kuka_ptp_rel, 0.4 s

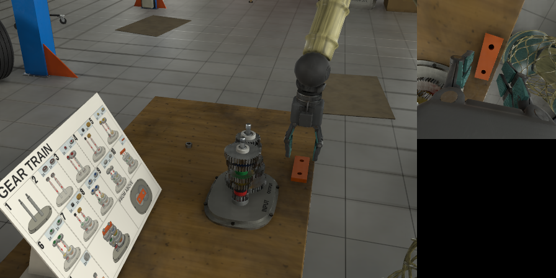R joints 149 23 27 135 -57 -38 -16, 510 -128 67, 0 1 -100, -99 16 0, 60. Torso joints 511. Base. Camera 656 968 688, 9 -87 -48, -99 -11 1

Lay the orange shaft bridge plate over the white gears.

PTP_REL {A1 -1.96, A2 -2.27, A3 -1.70, A4 0.39, A5 -2.51, A6 3.75, A7 2.06}
